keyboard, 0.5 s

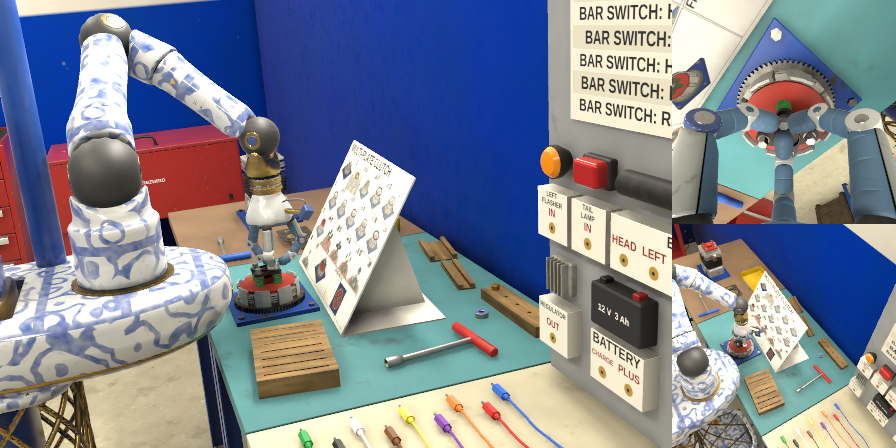R -156 473 1367, 1 100 0, -91 1 -43, 10, tips 0 -14 132, 11 6 132, -11 6 132. Base. Camera 1355, -2 28 96, 100 9 0

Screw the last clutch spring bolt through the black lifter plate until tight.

> q27 z3 thumb 0 -1 1 index 1 1 1 middle -1 1 1
